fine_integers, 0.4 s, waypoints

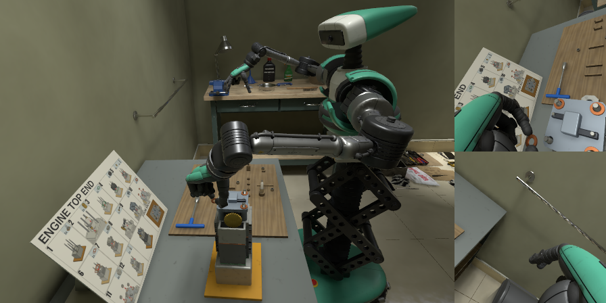R 508 -245 321, 0 1 -100, 98 17 1, 96, tips 15 -13 123, 23 104 125, 6 106 125, -10 40 66, -22 39 59. L 418 594 259, 0 -1 -100, -78 62 -1, 5, tips 17 -32 107, 19 -60 108, 7 -45 62, -10 -43 56, -22 -42 51. Base. Camera 265 1081 646, 21 -87 -44, -98 -21 -4
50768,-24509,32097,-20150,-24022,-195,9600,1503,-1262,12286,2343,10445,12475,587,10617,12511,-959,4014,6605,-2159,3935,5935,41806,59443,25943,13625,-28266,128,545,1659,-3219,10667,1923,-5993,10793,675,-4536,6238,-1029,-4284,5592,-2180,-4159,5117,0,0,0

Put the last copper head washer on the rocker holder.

50754,-24531,32095,-20148,-24019,-195,9600,1511,-1219,12309,2347,10582,12459,591,10619,12507,-964,4023,6604,-2081,3920,5865,40445,58105,25281,13655,-28341,182,0,1758,-3721,10464,1932,-5320,10452,677,-4545,6240,-1065,-4235,5640,-2134,-4136,5143,-1,-2,-1
